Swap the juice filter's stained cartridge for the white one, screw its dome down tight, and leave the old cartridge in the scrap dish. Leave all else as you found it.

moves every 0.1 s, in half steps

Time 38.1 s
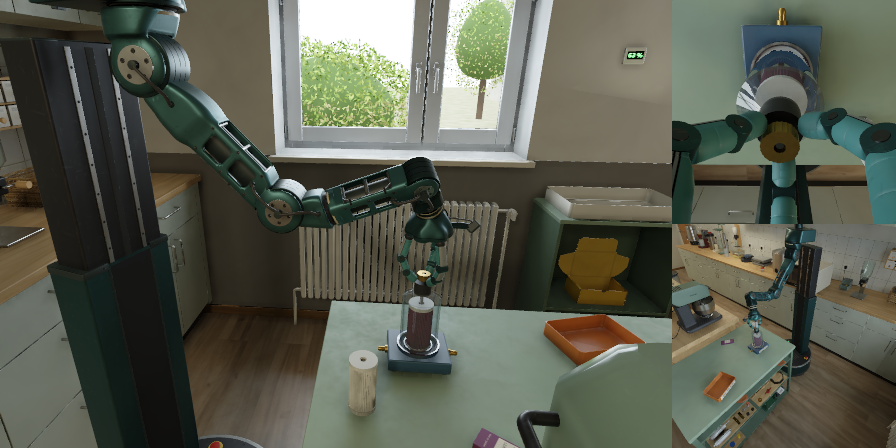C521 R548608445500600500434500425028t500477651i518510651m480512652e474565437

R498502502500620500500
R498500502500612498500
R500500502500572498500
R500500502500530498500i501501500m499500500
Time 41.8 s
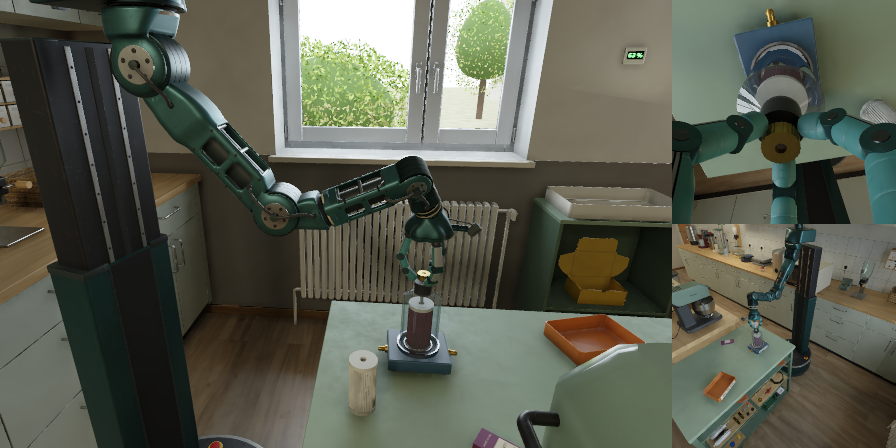C521 R548608445499600500419499441027t500478651i518510651m480512652e472567438

R498500502500614498500
R500500502500572498500
R500500502500528498500
hold
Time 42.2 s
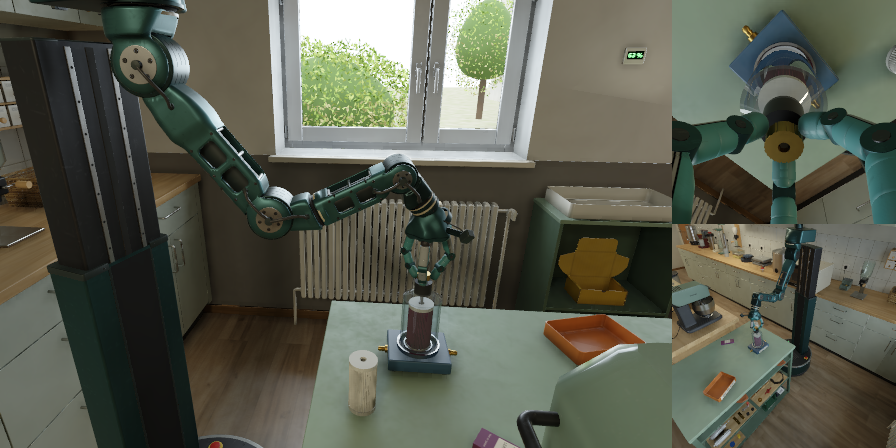C521 R548608446501600500402501480027t500478651i518511651m480512652e468571442

hold
Rt500499502i500500502m501499501
Rt500501502i499499502m503498501
Rt500502501i498499501m504498500
Rt500501500i498499499m503498499
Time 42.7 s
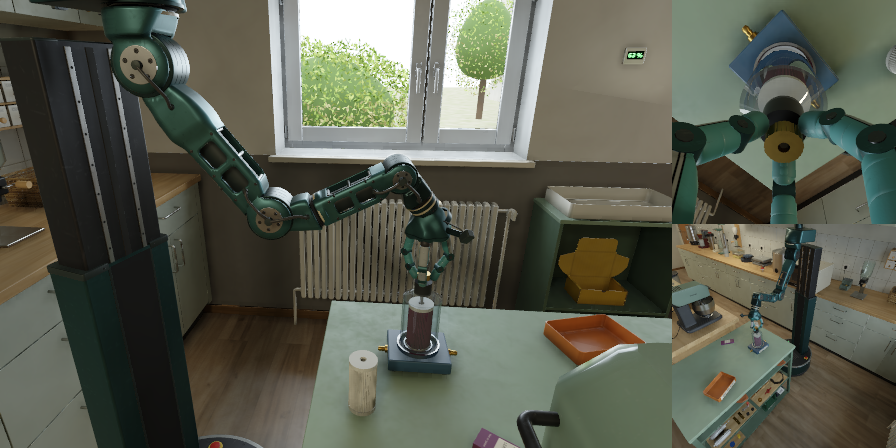C521 R548608446501600500402501480026t500479652i518510653m481511653e468571442

Rt500506497i490494495m510494495
Rt500513493i482490489m518490489
R500500498500492500500t500517491i478487486m523487486
R500500498500452500500m523487486
R500500498500406500500t500513494i480488488m520488488
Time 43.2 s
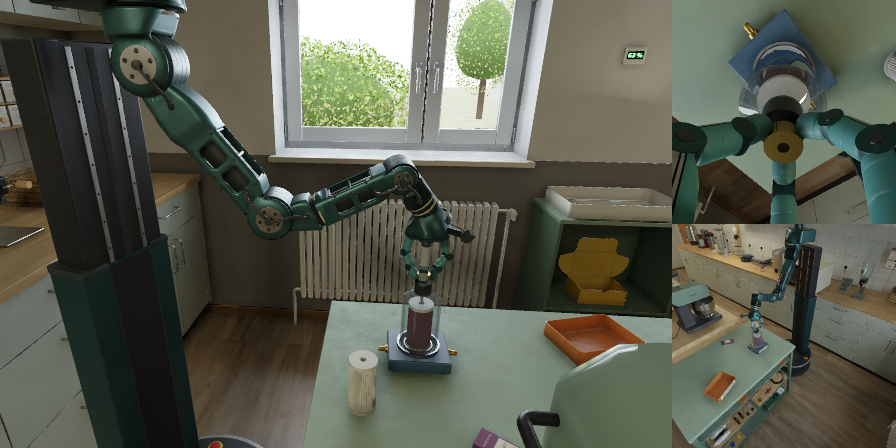C521 R548608446500600500403500475023t500481651i517510652m482510652e468570441

R500500498500378500500t500515493i478487486m523487486
R500500498500372500500t500517491i475486483m525486483
R500500498502372500500
R500498498502372500500i476486484m524486484
